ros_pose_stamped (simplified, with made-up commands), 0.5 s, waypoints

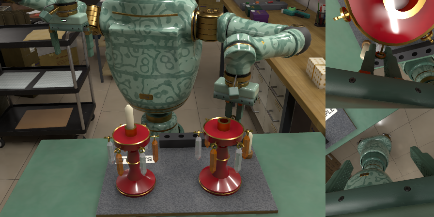R 383 -151 322, 0 0 -100, 0 -100 0, 110. L 450 375 174, -1 0 -100, -23 -97 0, 17. Base. Camera 1252 421 670, -83 -26 -50, -29 96 -3
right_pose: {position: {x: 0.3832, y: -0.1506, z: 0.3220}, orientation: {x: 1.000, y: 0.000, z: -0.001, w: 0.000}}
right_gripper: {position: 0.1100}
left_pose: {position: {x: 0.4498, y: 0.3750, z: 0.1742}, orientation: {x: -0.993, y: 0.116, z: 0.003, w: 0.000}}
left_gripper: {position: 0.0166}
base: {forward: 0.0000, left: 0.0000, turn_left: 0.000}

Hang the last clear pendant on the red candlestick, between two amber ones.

right_pose: {position: {x: 0.3839, y: -0.1505, z: 0.3215}, orientation: {x: 1.000, y: 0.000, z: 0.000, w: 0.001}}
left_pose: {position: {x: 0.4636, y: 0.3707, z: 0.1702}, orientation: {x: -0.993, y: 0.116, z: 0.002, w: 0.001}}
left_gripper: {position: 0.0094}
base: {forward: -0.0002, left: -0.0001, turn_left: 0.001}
